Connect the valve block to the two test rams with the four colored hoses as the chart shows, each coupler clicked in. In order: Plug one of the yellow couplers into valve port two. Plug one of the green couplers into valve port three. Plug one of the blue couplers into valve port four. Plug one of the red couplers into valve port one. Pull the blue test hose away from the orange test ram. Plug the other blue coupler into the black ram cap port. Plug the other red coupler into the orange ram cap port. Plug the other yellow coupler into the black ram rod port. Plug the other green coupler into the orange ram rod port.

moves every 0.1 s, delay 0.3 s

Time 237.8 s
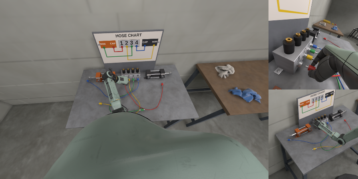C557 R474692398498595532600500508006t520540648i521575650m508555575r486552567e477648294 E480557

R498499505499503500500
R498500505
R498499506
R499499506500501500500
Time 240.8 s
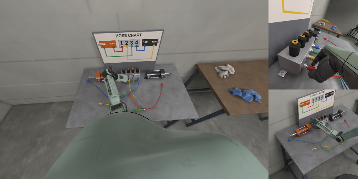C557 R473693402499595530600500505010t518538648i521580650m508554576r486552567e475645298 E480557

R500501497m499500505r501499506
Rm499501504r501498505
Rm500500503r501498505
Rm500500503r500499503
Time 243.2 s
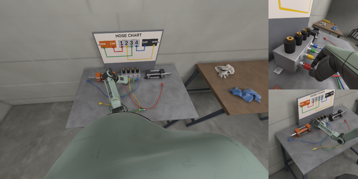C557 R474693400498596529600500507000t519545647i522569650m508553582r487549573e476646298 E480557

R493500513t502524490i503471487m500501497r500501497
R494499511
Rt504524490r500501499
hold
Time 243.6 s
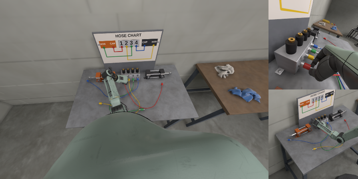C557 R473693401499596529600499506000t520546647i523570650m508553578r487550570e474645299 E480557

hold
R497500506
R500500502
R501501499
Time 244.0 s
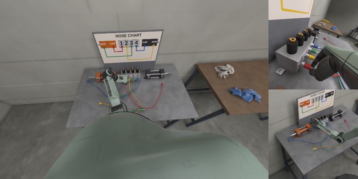C557 R473693401499596529600499506000t519547647i521571650m508554576r487551568e474645300 E480557

R502500498
R502500498t503525489m500500499
hold
hold
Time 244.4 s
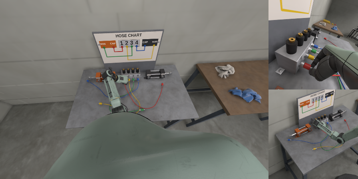C557 R474693400498595530600500507000t520546647i521569650m508554576r487551568e476646296 E480557

Rt501514495i502485495
Rt500501500i500501500m500500501
Rt500499500
Ri500501500
hold
Rt500500499i500501500
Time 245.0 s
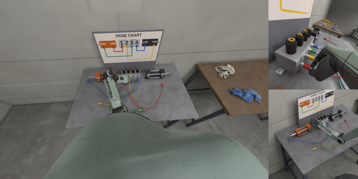C557 R474693400498595530600500508000t520545648i521569650m508554576r487551568e476647296 E480557

Rt499496500i499505500r500500501
R500500499t499493500i499507499m500498504r500498506
Rt499493501i499505500m500499504r500499506
Rt500496501m500499509r500499506
Rm500501506r500499506
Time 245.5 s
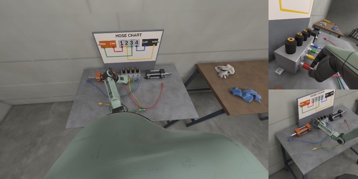C557 R474693399498595530600500508002t520542648i521572650m508554576r487551568e476647296 E480557

Rm500500504r500499505
Rm500500503r500499504
Rm500500503
R500496498
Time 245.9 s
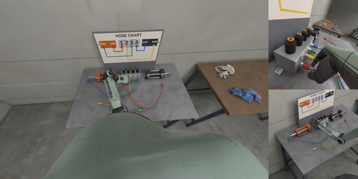C557 R474693399498595530600500508011t520535649i521577650m508553585r487549577e476647296 E480557

R500489495m500500503
R494482490
R482476483500499500500
R466478480500495501500
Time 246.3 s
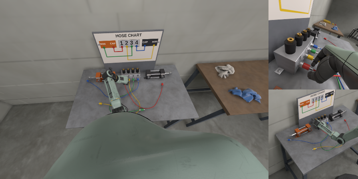C557 R474692399498595530600500508010t520535649i521577650m508553588r487548579e476647295 E480557

R452488480500491502500
R443497482501487502500
R440502486502484501500
R440503491502482501500
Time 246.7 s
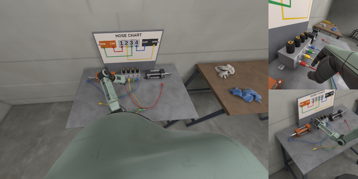C557 R466683392496595530599501511010t520535649i521577650m508552590r487548579e474649292 E480557

R440503496502482500500
R439503502502482499500
R438503507502482499500
R440503512502482501500
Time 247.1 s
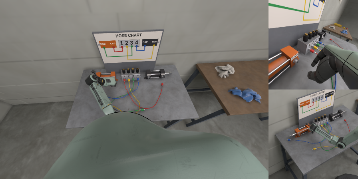C557 R440683386488594531594501534010t520535649i521577650m508552590r487548579e467650286 E480557

R441502516503481504500
R442503518504482506500
R444506519505483507500
R451510518505486507500
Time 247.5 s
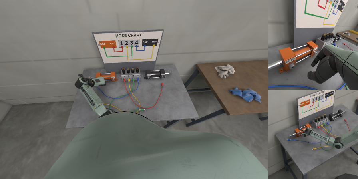C557 R412684388481594529582498558010t520535649i521577650m508552590r487548579e458645288 E480557

R463515516503491505500
R472517515502495503500
R482519513
R492521511501499501500
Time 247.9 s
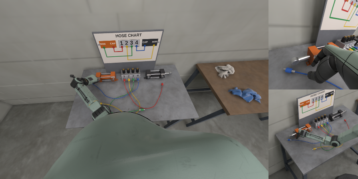C557 R387687396467590528565500576010t520535649i521577650m508552590r487548579e449638293 E480557

R498519509
R500514506
R501509504
R501506502
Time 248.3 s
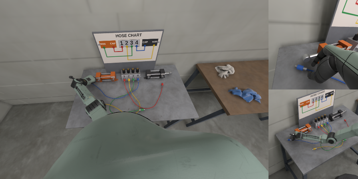C557 R378697402464589528561500579010t520535649i521577650m508552590r487548579e442627300 E480557

R501503502
R501501501
hold
hold
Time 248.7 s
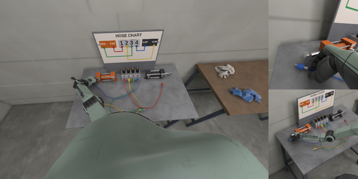C557 R378700403463589528561500579010t520535649i521577650m508552590r487548579e440624302 E480557

R499501500t500502500i500499500
R498502501t500505500i501495500
hold
Rt500505500i501495500
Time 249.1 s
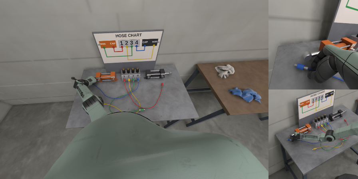C557 R378701404463589528561500579010t520535649i521577650m508552590r487548579e440623303 E480557

Rt499505500i500495500
Rt499505500i500495500
Rt499505500i500495500
R501501500t499506500i501495500
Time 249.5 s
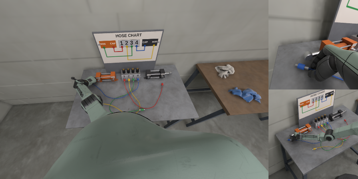C557 R377701404463589528561500579002t520540649i522572650m508552590r487548579e439621304 E480557

R502501496t499506499i501495500
R504502490t499507499i501494499
R507502483t499507499i501493498
R510501478t499505498i501494498
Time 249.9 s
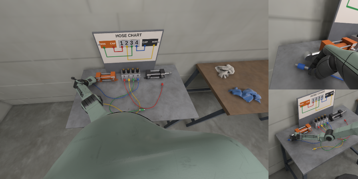C557 R378701403463589528561500579000t521545650i522567651m508552590r487548579e440623303 E480557

R512502476t500511496i502487496m500500497r500500498
R514502477t500516494i503481494m500499496r500500496
R517501479t500519494i503480493
R519501480m500500496r500500496
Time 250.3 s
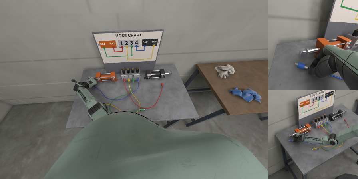C557 R381701396463589528561500579000t521547649i522567651m508552590r487548579e445634295 E480557

R518501482i503481493m500500496r500500497
R516501484m500500496r500500497
R513501488m500500496r500501497
R508501493t501519493m500500496r500501497
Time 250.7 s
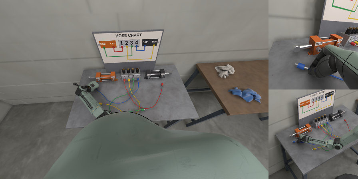C557 R389701386463588528561500579000t520546650i522565651m508552584r487548574e457647283 E480557

R504501497m500500496r500501497
Rm500501497r500501497
Rm500501498
Rm500502498r500501498
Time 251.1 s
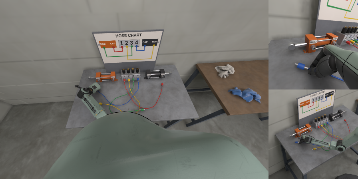C557 R393701382463588528561500579000t520546650i522566651m508552579r487549571e460650280 E480557

Rr500502499
Rt500513495i502487495m500500501r500500501
Rt499498498i500503499m500499507r500499506
R500500499t499485499i498517500m500497510r500497509
Rt499482500i498517499m500499510r500499507
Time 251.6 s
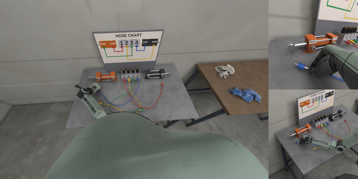C557 R393701382463589528561500579000t521546650i522565651m508554576r487551568e461650280 E480557

Rt499482500i498515499m500500504r500499506
Rt499489499m500500503r500500504
Ri500501500m500501502
Rt500501500r500500501
